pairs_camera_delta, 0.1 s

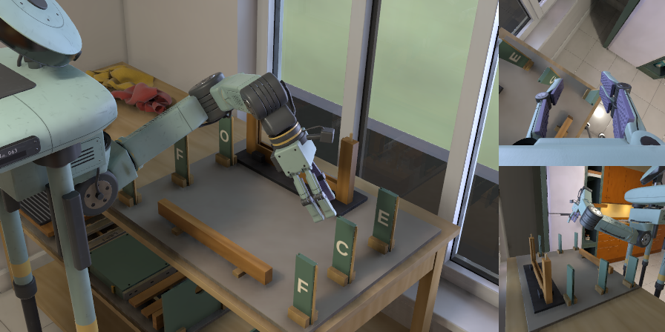R 148 71 1336, 49 82 29, -23 44 -87, 63. Base. Camera 1036, 1 -85 -52

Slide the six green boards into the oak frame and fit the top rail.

position x=+31 y=-6 z=+48 rotation rx=+6.8 ry=+10.3 rz=+13.9 grip=-19
